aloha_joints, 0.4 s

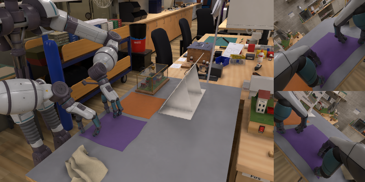R joints 66 53 -92 120 24 -59 71, 548 -135 870, 0 0 -100, 97 24 0, 46, tips 21 24 154, 30 91 155, 6 90 154. L joints 61 44 -86 117 23 -65 68, 560 60 870, 0 0 -100, -96 28 0, 44, tips 21 -26 153, 30 -91 155, 6 -91 154. Torso joints 568. Base. Camera 1164 -799 1506, -41 80 -44, 90 44 -3
[1.068, 0.775, -1.506, 2.038, 0.407, -1.137, 1.180, 0.37, 0.021, -0.026, 0.153, 0.030, -0.091, 0.155, 0.006, -0.091, 0.154, 1.146, 0.930, -1.614, 2.090, 0.417, -1.033, 1.233, 0.38, 0.021, 0.024, 0.154, 0.030, 0.091, 0.155, 0.006, 0.090, 0.154, 0.568, 0.000, 0.000, 0.000]

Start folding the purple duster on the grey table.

[1.068, 0.775, -1.504, 2.034, 0.404, -1.133, 1.177, 0.39, 0.022, -0.025, 0.154, 0.030, -0.091, 0.155, 0.006, -0.091, 0.154, 1.145, 0.931, -1.613, 2.089, 0.410, -1.031, 1.234, 0.38, 0.022, 0.025, 0.154, 0.030, 0.091, 0.155, 0.005, 0.091, 0.154, 0.567, 0.000, 0.000, 0.000]
